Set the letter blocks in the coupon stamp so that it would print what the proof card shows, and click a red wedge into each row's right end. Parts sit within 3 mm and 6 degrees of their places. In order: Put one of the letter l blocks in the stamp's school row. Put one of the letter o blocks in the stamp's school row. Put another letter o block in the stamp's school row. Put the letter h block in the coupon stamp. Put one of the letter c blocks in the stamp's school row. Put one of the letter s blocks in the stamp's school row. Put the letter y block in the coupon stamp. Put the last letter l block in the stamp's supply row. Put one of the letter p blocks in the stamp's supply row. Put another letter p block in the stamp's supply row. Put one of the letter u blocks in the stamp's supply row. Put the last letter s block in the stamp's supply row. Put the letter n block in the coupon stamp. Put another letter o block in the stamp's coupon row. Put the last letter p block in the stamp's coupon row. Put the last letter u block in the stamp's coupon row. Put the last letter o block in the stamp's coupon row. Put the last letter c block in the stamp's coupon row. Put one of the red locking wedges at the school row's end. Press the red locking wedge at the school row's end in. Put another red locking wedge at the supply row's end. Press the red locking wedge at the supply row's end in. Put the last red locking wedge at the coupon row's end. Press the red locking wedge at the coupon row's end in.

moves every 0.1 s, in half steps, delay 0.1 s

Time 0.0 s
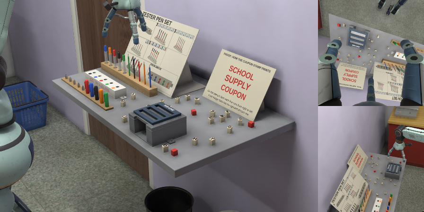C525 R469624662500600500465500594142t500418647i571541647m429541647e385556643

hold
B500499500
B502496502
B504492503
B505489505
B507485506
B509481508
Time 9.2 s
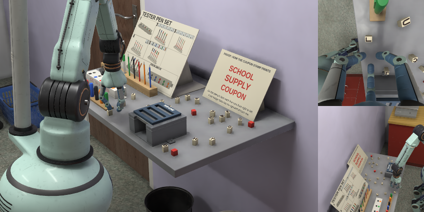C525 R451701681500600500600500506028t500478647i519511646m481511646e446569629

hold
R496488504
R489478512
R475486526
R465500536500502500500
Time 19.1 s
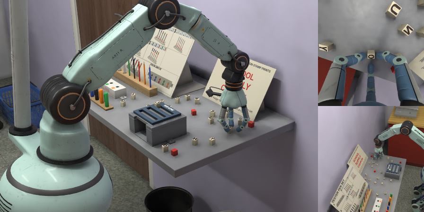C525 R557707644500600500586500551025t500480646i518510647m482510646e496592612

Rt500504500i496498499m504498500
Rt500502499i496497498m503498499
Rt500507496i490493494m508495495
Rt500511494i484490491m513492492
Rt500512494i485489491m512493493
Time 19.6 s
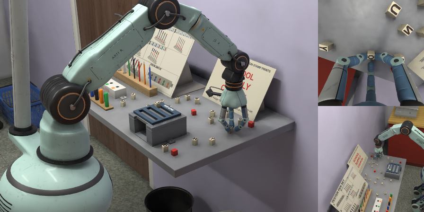C525 R557707644500600500586500551014t500483646i513510646m489506644e496592612

R497488503i488488492
R490464504500502500500i490486493m504498498
R465444509501506499500t500508497i495489496m499501501
R430436520504512499500i496488496
R402436523504518499500m500501500
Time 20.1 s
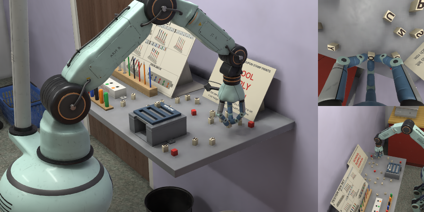C525 R552698646501600502588499548010t500483646i511510646m494503642e488582611

R390442521504522499500i494488495m502500499
R384448518507526499500t500510495i492487493m504498498
R383454514507526499500t500512494i491486492m505497497
R382458512506524500500i490486492
R380460513506524500500
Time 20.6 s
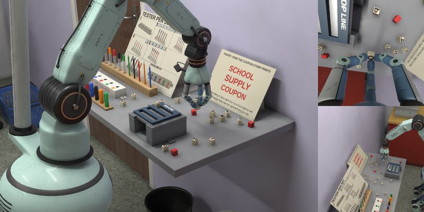C525 R521684651505600507596494528009t500483646i512509646m495503641e464563605

R386470517504522499500t500512494i490485492m503498498
R396484518504518499500
R421504517503512500500
R457524512
R484528509501502501500i491484492
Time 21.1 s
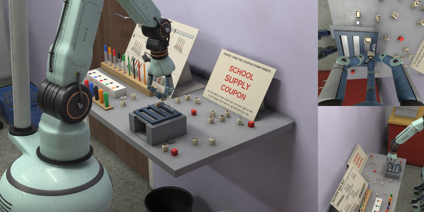C525 R495680656508599510599491512009t500483646i512509646m495503641e452558601

R496516504
hold
hold
R500502500500498500500
R501508501503494500500
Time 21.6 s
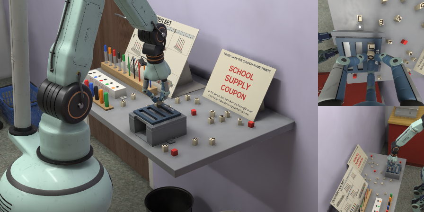C525 R494683656507599510599491511009t500483646i513508646m496503641e453558602

R501510501504492502500
R501510501504492502500
R500512503506492500500
R500512503
R499510501i491484492m502498499
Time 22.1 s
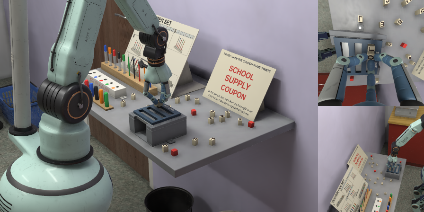C525 R494685657506599514598491517009t500483646i513508646m496503641e454559603

R497508500
R496504498
R497504500497500503500
R498506504494500508500
R500510506492498510500
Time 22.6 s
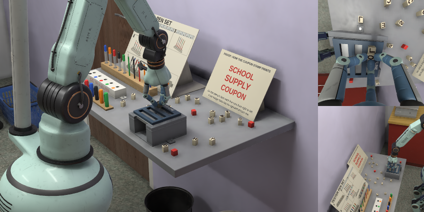C525 R494687657505599513598493517009t500483646i513508646m496502641e456560605

R501510504494498508500
R500508503497500505500
hold
hold
Rt500510496i491489494m501499499
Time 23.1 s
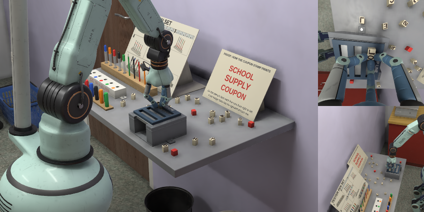C525 R494689658500599510598499518009t500483646i513508646m496502641e458561607

Rt500504499i497495498
Rt500499500i501500500m499500500
Rt500497500i503501500m498501500
Rt500496500i504501500m497502501
hold
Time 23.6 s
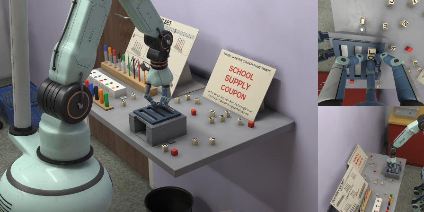C525 R494689658499600510598499518014t500480646i515510646m494503641e458562607

Rt500498500m498501500
hold
R500498500
R506480500500506500500t500499500
R517464501500514500500t500501500i501501500m497502501
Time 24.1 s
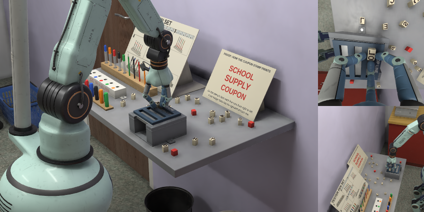C525 R494687658500600510599499517018t500478646i517510646m492504641e457561606

R555470502497538500500t500501500i502501500m493504503
R595486504497566500500m492505504
R610496506496584501500t500499500m493504504
R607498506496590501500i501500500m495503502
R599500505497596500500m497502501
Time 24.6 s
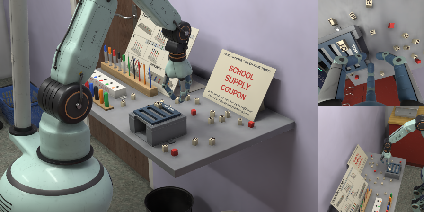C525 R517683659503600506591500457026t500478646i519511646m483509646e466566609

R595500504497596500500
R590500505497594503500m499501501
R590502505497594503500
R590506505499594501500
R592508504499596501500
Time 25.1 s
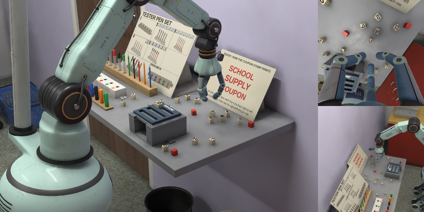C525 R542683660503600500523500403028t500478646i519511647m481511647e480577614

R595512504500594503500
R600522504501594501500
R573546504500580500500
R542568502500564500500
R517566501501542499500
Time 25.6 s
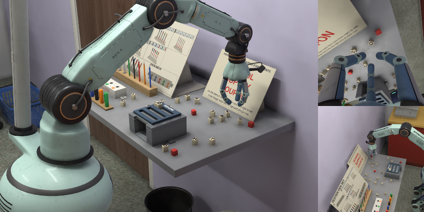C525 R563693660499600499447499415028t500478646i519511647m481511647e496596618

R503550500501522499500
R500528500501508499500
hold
R500500500
hold
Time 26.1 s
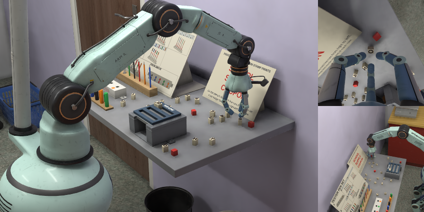C525 R564700660500600500439500421028t500478646i519511647m481511647e497600619

R500502500
R499514501500496500500
R499528501500492500500
R499534501500492500500
R499530499
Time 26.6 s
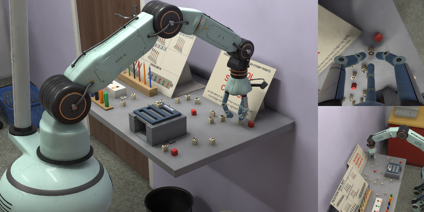C525 R564705660500600500442500418028t500478646i519511647m481511647e498602620

R500516500
hold
hold
Rt500503501i496498500m504497500
Rt500504501
Rt500504500i496497500m505497500
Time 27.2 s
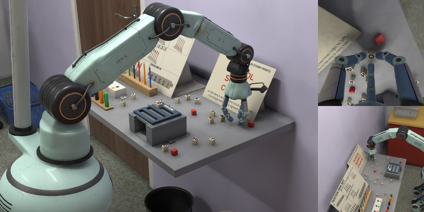C525 R564707660500600500442500418023t500480647i517510647m484509647e499603620

Rt500505500i496497500m504498500
Rt500505498i494496497m506497497
Rt500509495i488493493m511494493
R499498499t500512493i485490490m514492491
R496480498500496500500i487489492
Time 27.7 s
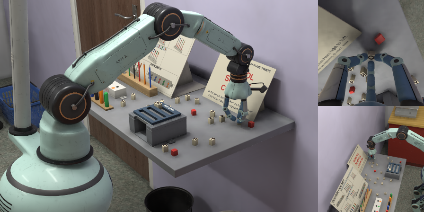C525 R563707660500600500442500418009t500484645i511511645m495503642e499603620

R492456497500486500500t500511495i489487493m506497497
R466436493497462500500t500509496i491488494m503499499
R435426488496436498500t500508497i494489495m501500500
R417436488496420498500i493488495
R410450487496412498500t500510496i492487494m504498498
